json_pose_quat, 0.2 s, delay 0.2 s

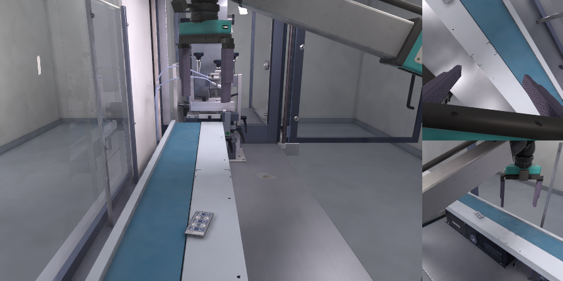R 507 -646 199, 0 0 -100, 0 -100 0, 128. Camera 1032 -101 307, -68 -68 -29, -71 71 0
{"arm": {"position": [0.507, -0.646, 0.199], "rotation": [0.000, 1.000, 0.000, 0.000], "gripper": 0.128}}

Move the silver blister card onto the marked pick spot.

{"arm": {"position": [0.514, -0.640, 0.175], "rotation": [0.000, 1.000, 0.018, 0.000], "gripper": 0.105}}
